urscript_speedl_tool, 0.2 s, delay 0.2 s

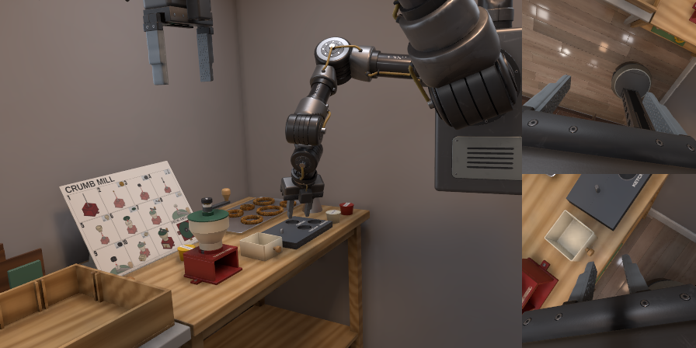R 84 392 1356, -11 87 48, 98 1 20, 40. L -115 -6 763, 0 100 0, 44 0 90, 110. Base. Camera 539, -1 20 98, 100 6 0

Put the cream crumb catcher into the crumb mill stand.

speedl(in_tool([-0.019, -0.040, 0.100, 0.67, 0.31, -0.90]), a=5) # right
rq_move(163) # right
speedl(in_tool([0.000, 0.000, 0.000, 0.00, 0.00, 0.00]), a=5) # left
rq_move(0) # left
set_base([0.000, 0.000, 0.00])
